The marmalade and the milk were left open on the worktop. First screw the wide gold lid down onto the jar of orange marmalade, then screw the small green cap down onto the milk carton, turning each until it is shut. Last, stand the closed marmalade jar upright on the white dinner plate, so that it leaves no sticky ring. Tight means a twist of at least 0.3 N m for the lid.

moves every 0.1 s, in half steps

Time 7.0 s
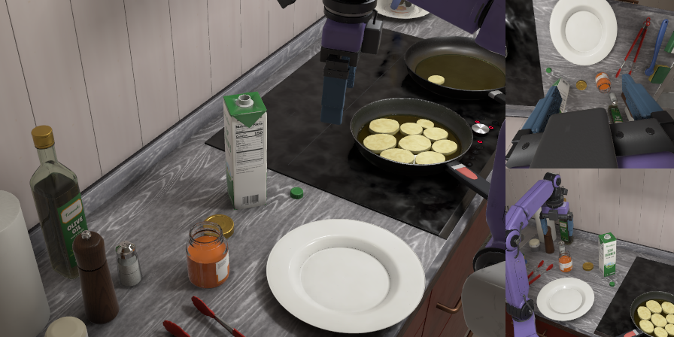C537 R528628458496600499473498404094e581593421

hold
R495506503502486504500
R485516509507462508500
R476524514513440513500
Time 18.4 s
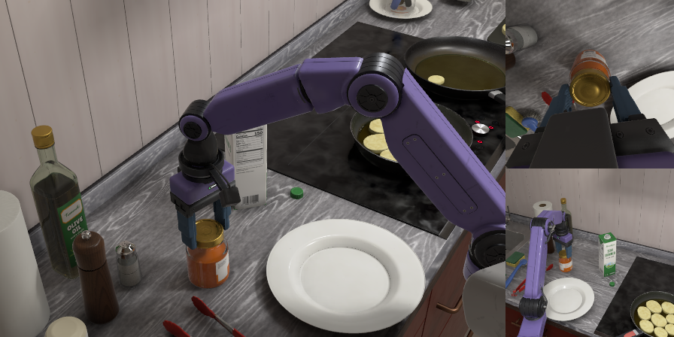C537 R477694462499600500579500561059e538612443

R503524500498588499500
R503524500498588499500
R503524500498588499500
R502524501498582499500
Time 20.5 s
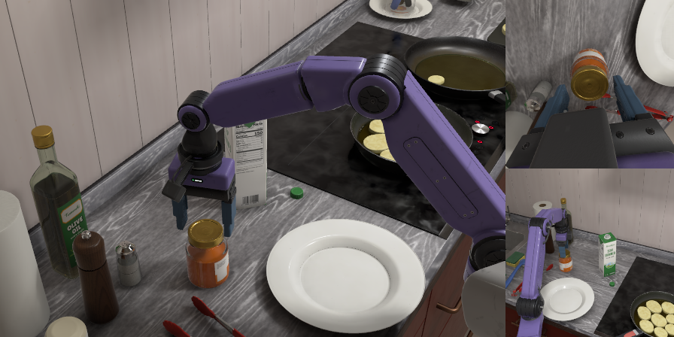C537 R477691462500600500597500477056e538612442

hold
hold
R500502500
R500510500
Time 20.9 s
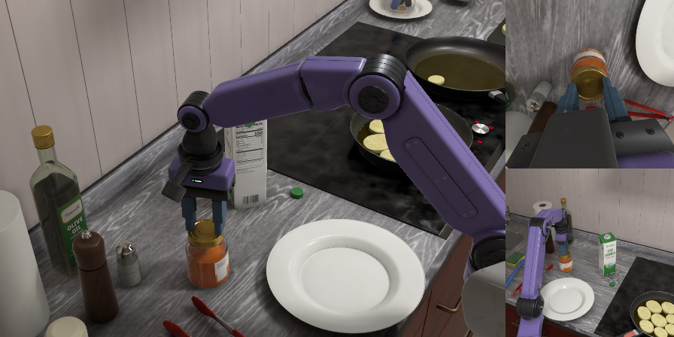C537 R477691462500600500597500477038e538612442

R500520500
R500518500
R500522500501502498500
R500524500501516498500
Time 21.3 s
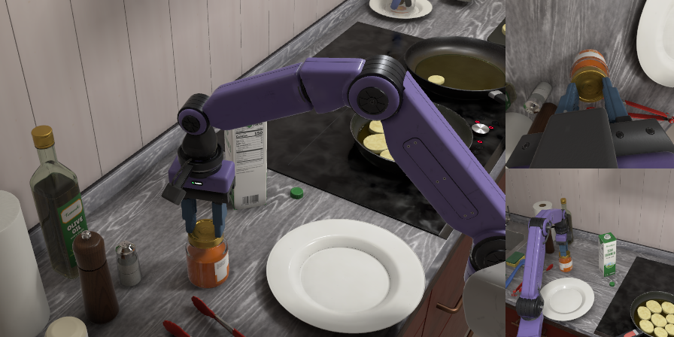C537 R477692462500600500597500475038e538612442

R500524500500532500500
R500524500500544500500
R502524501498552499500
R503524500498554499500
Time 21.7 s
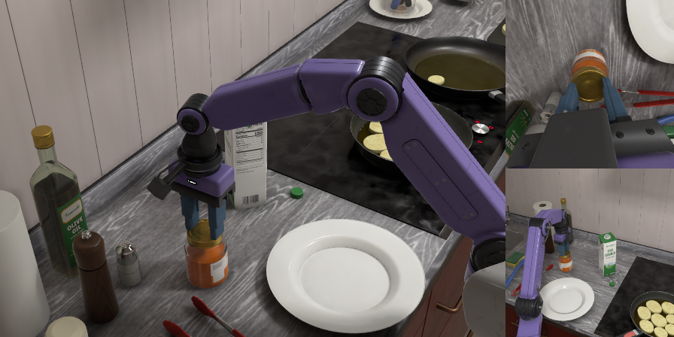C537 R477692462499600500584500446038e537612441

R503524500500554500500
R503524500501554498500
R501524498500554497500
R501528498498558499500
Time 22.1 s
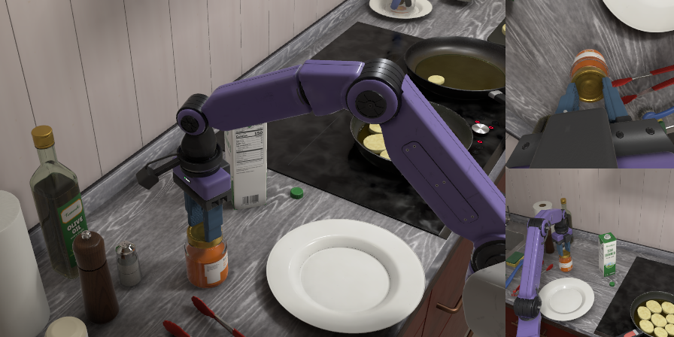C537 R477692462500600500557500418038e537613440

R503532500500558500500
R503532500498538499500
hold
hold
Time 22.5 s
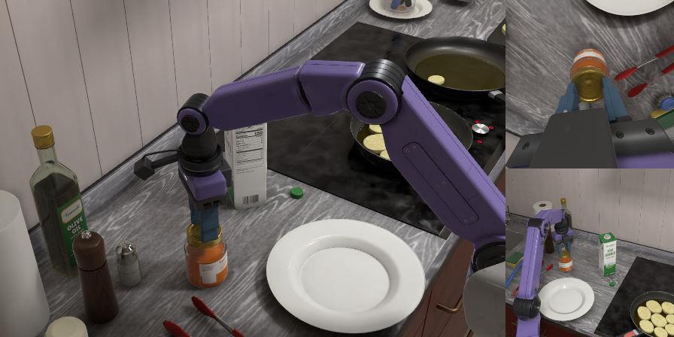C537 R477692462499600500538500408038e537613440

R506510499501502498500
R509488502502496501500
R520470510504482508500
R528460519508464516508
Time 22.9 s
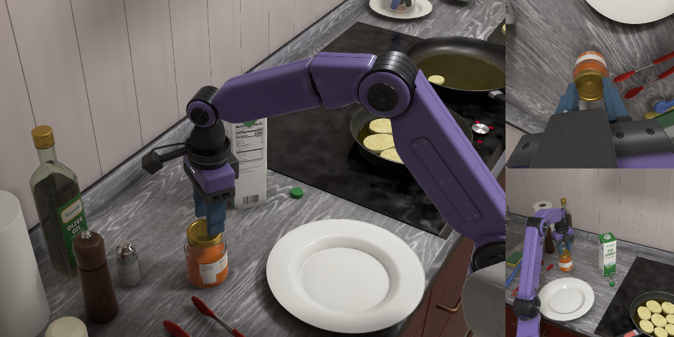C537 R480688464495600502548504412038e541610439

R543476529516442522500
R556496539523424526500
R562508544528416522500
R564514545533416516500
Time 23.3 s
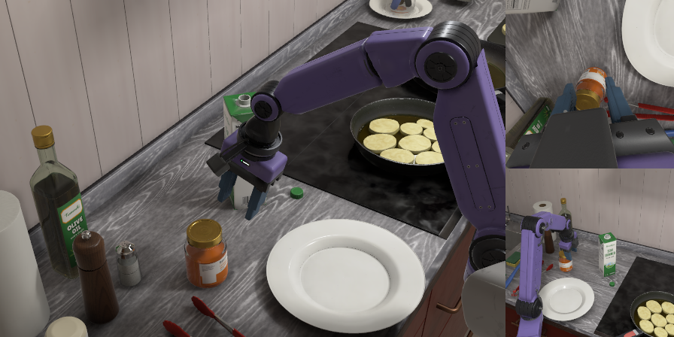C537 R492687472474596511584529455046e557599439

R561518548536414506500
R561518552539412495500e545486533
R557518557538408487500
R553520562538406481500
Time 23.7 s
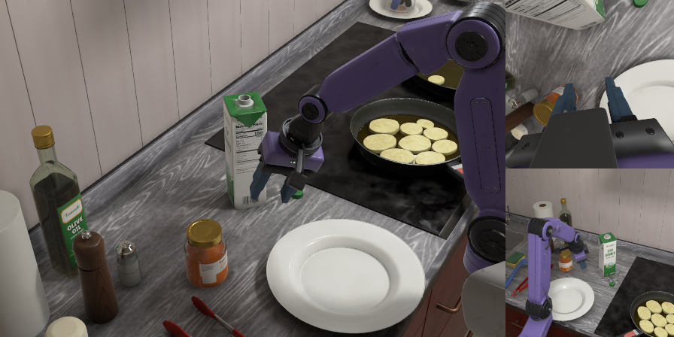C537 R505691484467593518592527527046e568596445

R547522567536406477500
R540522569532406472500
R533520571525408469500
R529520571516410464500
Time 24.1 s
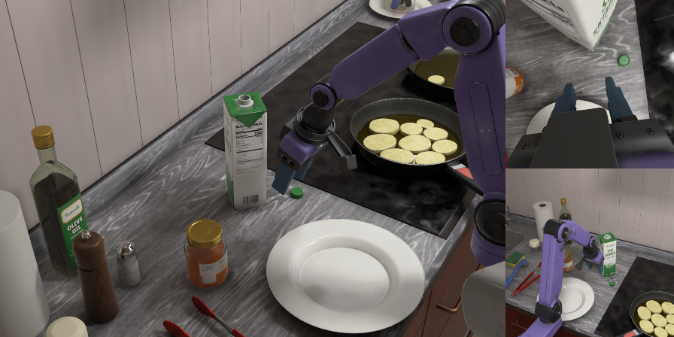C537 R514696500475595517554499584046e570598458

R524520570507412462500
R521520567497412462500
R517516559490422467500
R513512548488436473500
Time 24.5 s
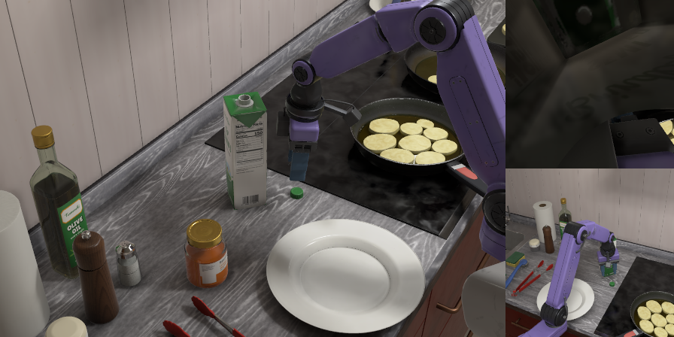C537 R518699514495600504493496600046e565605474

R508508532491458483500
R503504512495482493500
hold
hold
R500502500
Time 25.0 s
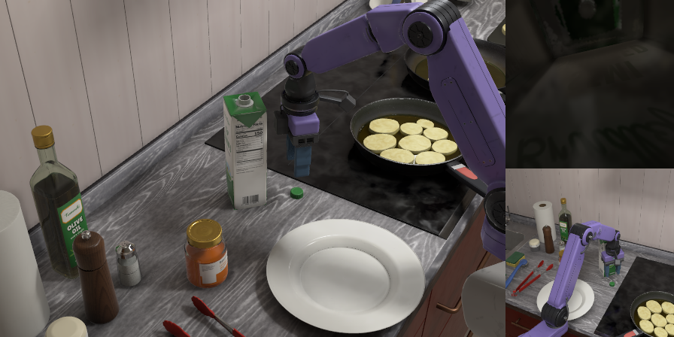C537 R519700517500600500480500598046e563609479

R500520500
R500538500
R500552503
R502558501
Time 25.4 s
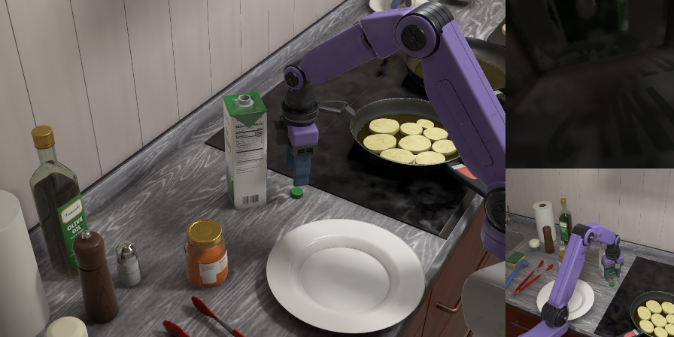C537 R519708517500600500480500598046e560612481

R500550500
R500540500
R500526500
R500514500
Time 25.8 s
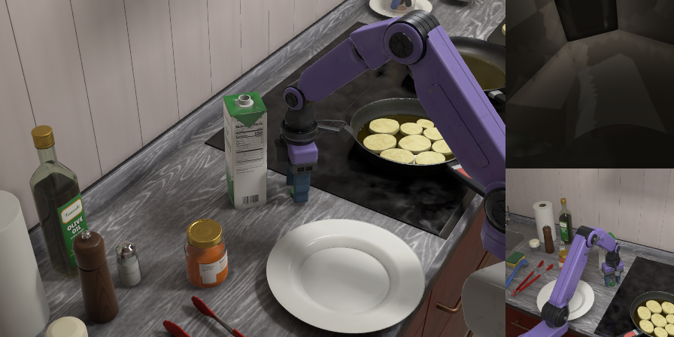C537 R519717517500600500480500598046e557616483

R500506500
hold
hold
R500500500500500500460
R500500500500500500460
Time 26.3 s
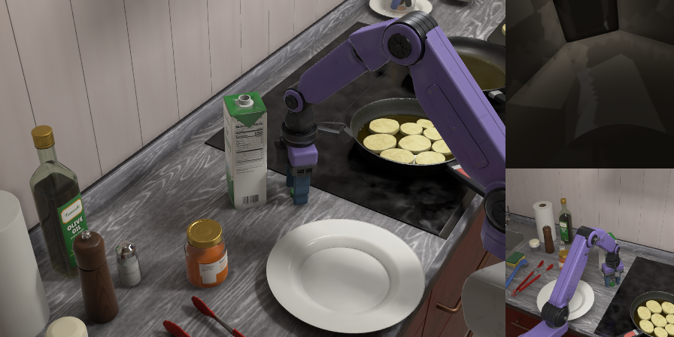C537 R519718517500600500480500598046e557616484

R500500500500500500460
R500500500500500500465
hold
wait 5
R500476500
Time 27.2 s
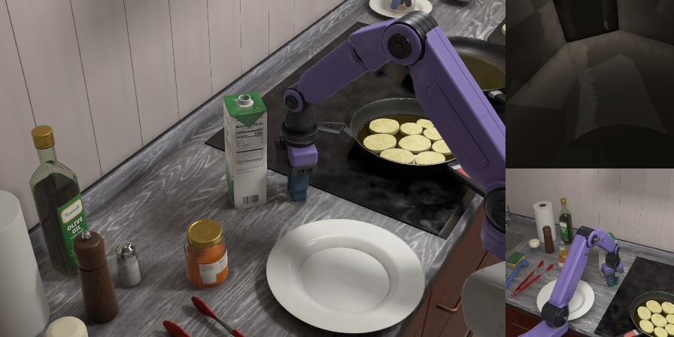C537 R519718517500600500480500598026e557616484

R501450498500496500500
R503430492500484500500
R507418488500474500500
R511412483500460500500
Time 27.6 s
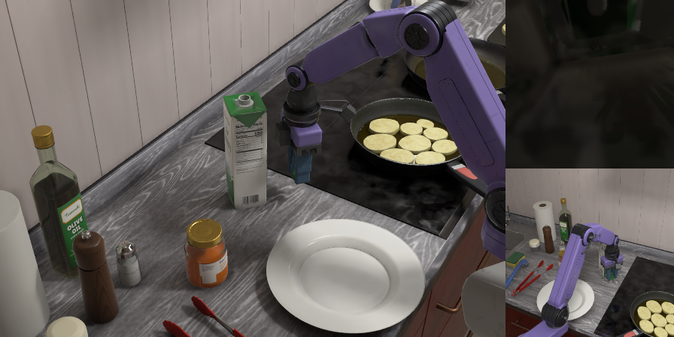C537 R520703515500600500469500595027e563609478

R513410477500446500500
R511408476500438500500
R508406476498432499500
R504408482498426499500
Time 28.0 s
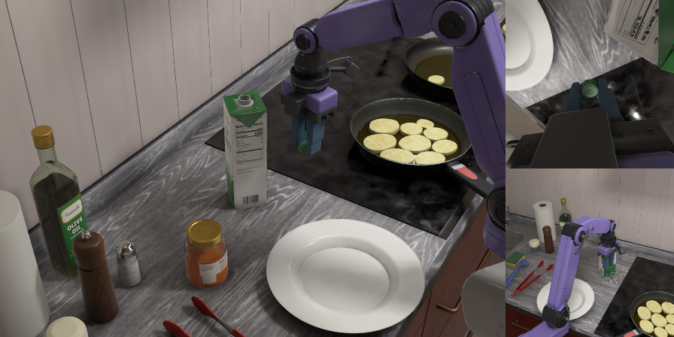C537 R522682510500600500430500571027e572601471

R497412488500422500500
R487418495500416500500
R478426503500412500500
R466436511500410500500
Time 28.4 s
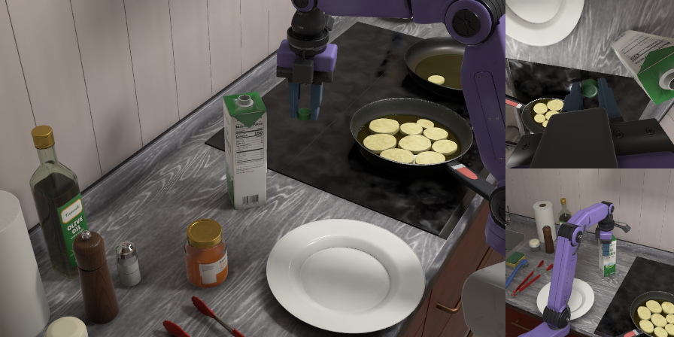C537 R520664509500600500401500515026e574600469

R457448520500412500500
R447460522500418500500
R440470522500428500500
R434480517500446500500
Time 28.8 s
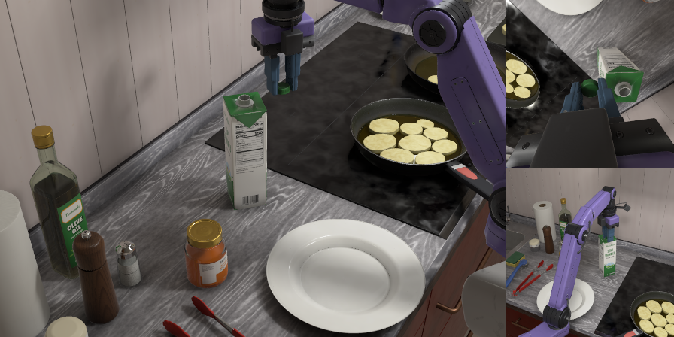C537 R509654513500600500411500455026e563607475

R431490510502466501500
R439496503502482501500
R453498499
R474500497
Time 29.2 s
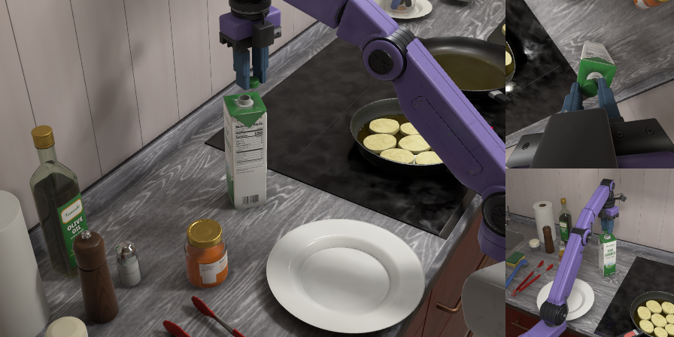C537 R496652514500600500420500441026e547621479

R491500498
hold
hold
R496514505
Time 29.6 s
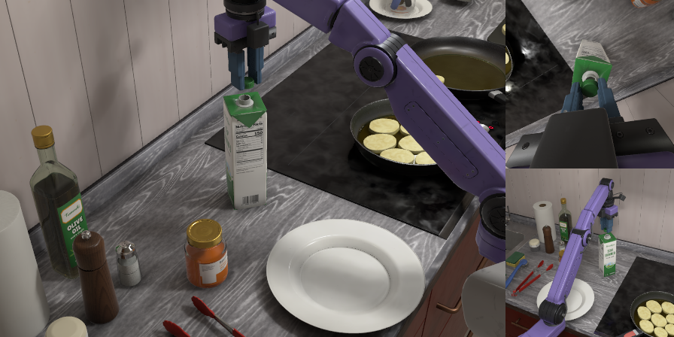C537 R495653514500600500419500441026e546622479

R493526509500502500500
R494526508e502494497
R498522503
R498516499
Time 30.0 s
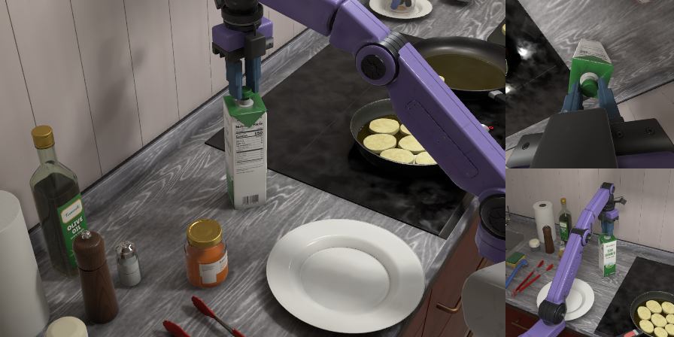C537 R494658515500600500419500442026e546621479

R500512500
R500508500
R500508500
hold
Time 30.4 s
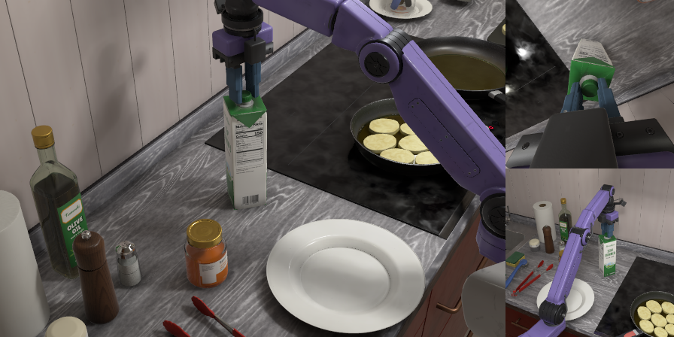C537 R493660515500600500419500441026e547620478

hold
hold
R500504500
R500508500500504500500
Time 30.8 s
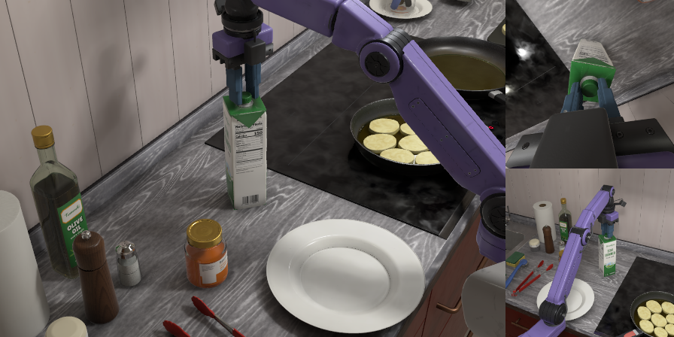C537 R494661515500600500419500442026e548620478

R500506500500518500500
R500506500500536500500
R500506500500558500500
R500506500500578500500
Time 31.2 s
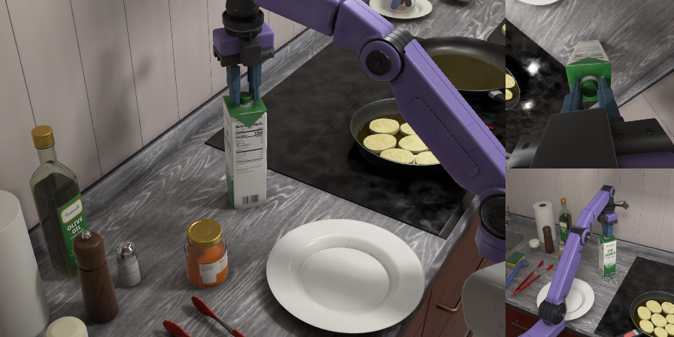C537 R494661515500600500404500472026e548619478

R500506500500586500500
R500506500500588500500
R500506500498588499500
R500506500498588499500
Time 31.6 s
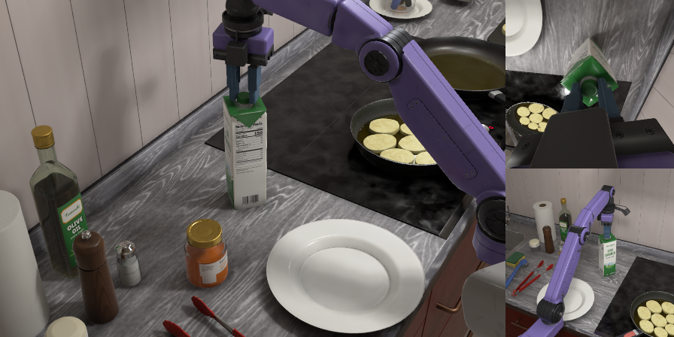C537 R494661515500600500407500537026e547619477

R500506500500588500500
R500506500500588500500
R500506500500586500500
R500506500500588500500
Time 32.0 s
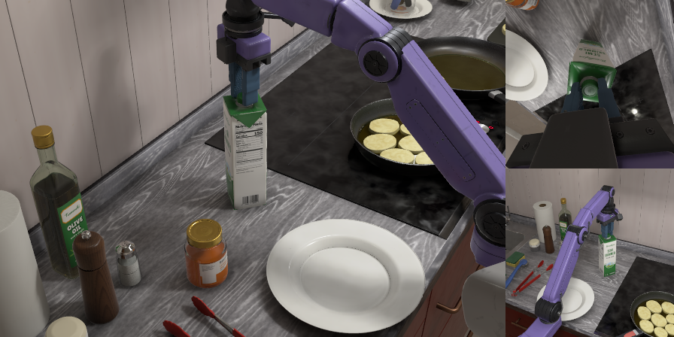C537 R494661515500600500449500586026e547618476

R500506500500588500500
R500506500498588499500
R500506500498588499500
R500506500500588500500
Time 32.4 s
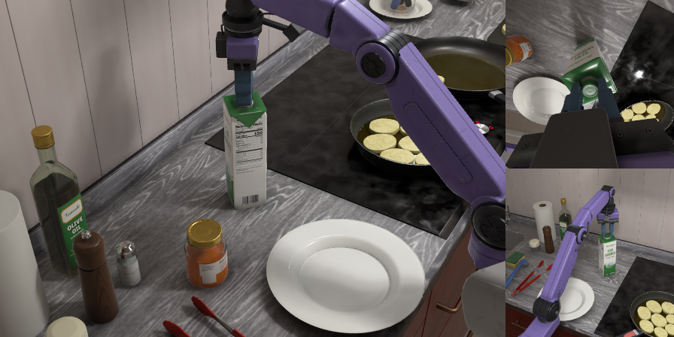C537 R494661515500600500514500599026e546619475

R500506500500588500500
R500508500500588500500
R500508500500588500500
R500508500498586499500
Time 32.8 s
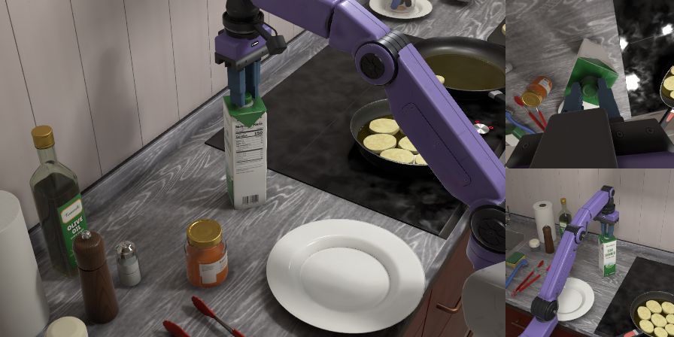C537 R494661515499600500571500570026e546619474

R500512500498586499500
R500514500500588500500
R500516500498588499500
R500520500498588499500
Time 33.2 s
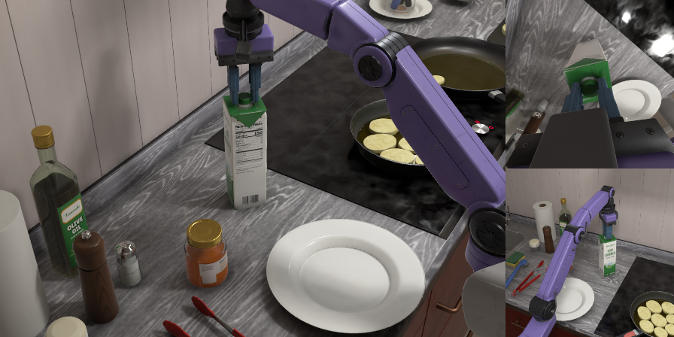C537 R494661515499600500599501511026e545619473

R500522500498588499500
R500524500498588499500
R500524500498588499500
R500524500498586499500
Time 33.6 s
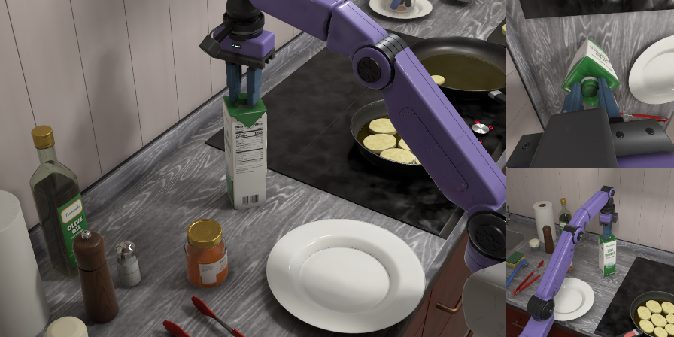C537 R494661515499600501585501448026e544619472

R500524500498570499500
R500524500497552498500
R498524499497546498500
R498524499498546499500
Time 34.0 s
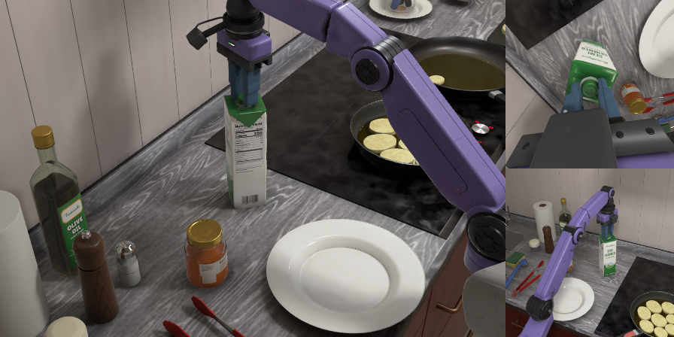C537 R494661515499600501559501419026e544620472

R498524499498546499500
R498524499497542498500
R498524499497528498500
hold
